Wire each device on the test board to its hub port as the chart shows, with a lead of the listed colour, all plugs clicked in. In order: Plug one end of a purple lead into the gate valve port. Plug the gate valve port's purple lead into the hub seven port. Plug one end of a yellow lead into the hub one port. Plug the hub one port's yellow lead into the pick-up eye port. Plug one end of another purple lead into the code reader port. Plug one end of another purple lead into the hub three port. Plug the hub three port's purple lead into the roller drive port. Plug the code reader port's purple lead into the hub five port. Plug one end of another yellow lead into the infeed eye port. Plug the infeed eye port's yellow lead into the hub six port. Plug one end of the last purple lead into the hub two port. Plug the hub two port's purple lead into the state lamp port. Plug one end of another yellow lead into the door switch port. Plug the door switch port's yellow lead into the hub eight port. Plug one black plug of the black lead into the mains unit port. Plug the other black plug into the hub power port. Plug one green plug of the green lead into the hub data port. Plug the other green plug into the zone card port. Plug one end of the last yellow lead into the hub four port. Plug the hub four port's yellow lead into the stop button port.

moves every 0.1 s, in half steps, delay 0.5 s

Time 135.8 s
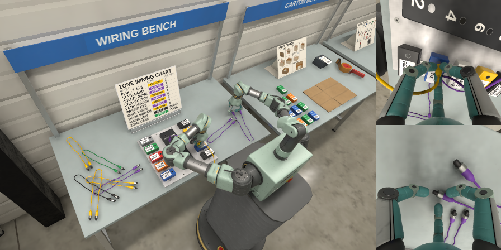C551 R615831559500600500533500406035t500472632i521512633m479512633e673770519 L545817467500600501401500517008t500512645i510495645m489493645e502766411

hold
R499500498t500499501
hold
hold
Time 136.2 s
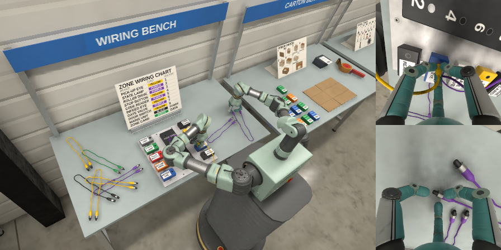C551 R615831559500600500533500406027t500474632i517509631m483510631e673770519 L545817467500600501401500517008t500512645i510495645m489493645e502766411

R499500498
R500500500
R500502500
R500504500
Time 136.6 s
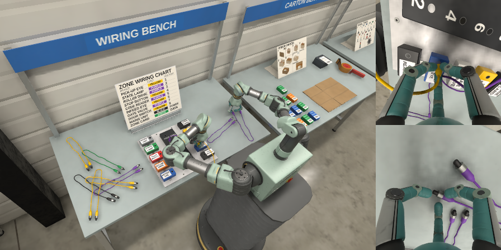C551 R615831559500600500533500406029t500477633i519511633m481511633e673770519 L545817467500600501401500517008t500512645i510495645m489493645e502766411

R499510498
R499514498
R499514498
R499510498
hold
